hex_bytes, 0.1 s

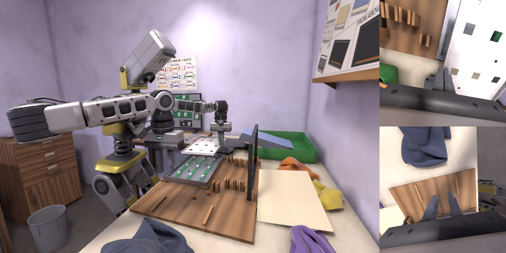R -82 238 528, 0 100 0, -92 0 39, 25. L 164 305 998, 1 100 1, -93 1 38, 1. Base. Camera 401, -1 20 98, 100 4 0

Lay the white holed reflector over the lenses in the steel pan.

800800800800800800C5692F7F37EA8147FB7FDFEC800800800
